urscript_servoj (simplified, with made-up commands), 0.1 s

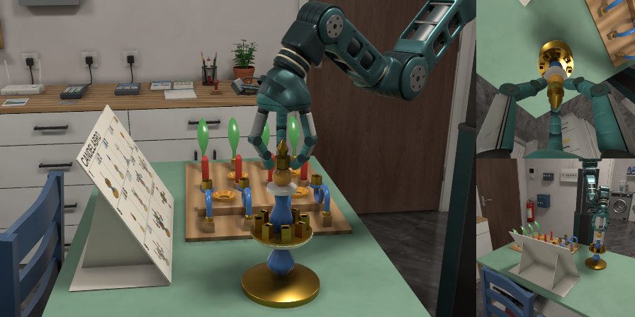R joints -9 45 80 -7 -85 -171, 646 77 258, 0 0 -100, -100 3 0, 33, tips 0 -25 153, 21 12 152, -21 12 152. Torso joints 833. Base. Camera 1166 828 571, -47 -82 -32, -87 50 -1
servoj([-0.1590, 0.7799, 1.3898, -0.1236, -1.4766, -2.9861])
rq_move(199)
set_thumb([0.000, -0.025, 0.153])
set_index([0.021, 0.012, 0.152])
set_middle([-0.021, 0.012, 0.152])
set_torso([0.833])
set_base([0.000, 0.000, 0.0000])

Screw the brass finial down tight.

servoj([-0.1574, 0.7823, 1.3858, -0.1229, -1.4790, -2.9802])
rq_move(200)
set_thumb([0.000, -0.023, 0.153])
set_middle([-0.020, 0.011, 0.152])
set_base([0.000, 0.000, -0.0001])
